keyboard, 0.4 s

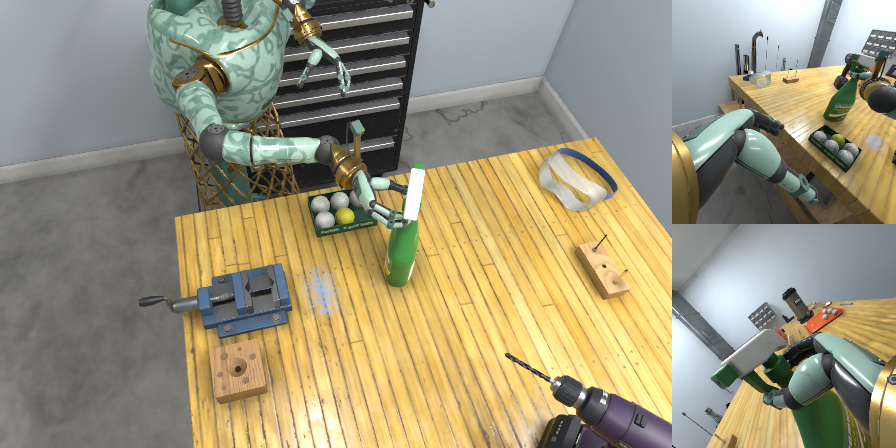R 137 726 546, 97 7 -22, -22 -1 -98, 40, tips 10 12 104, 18 66 105, 3 64 105. L -27 768 909, -17 61 -77, -99 -11 13, 81, tips 13 10 103, 18 -89 104, 3 -89 105. Camera 936, 1 82 57, 100 -1 0

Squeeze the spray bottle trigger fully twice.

R> a1 f1 s3 x15 thumb 2 0 0 middle 1 1 0
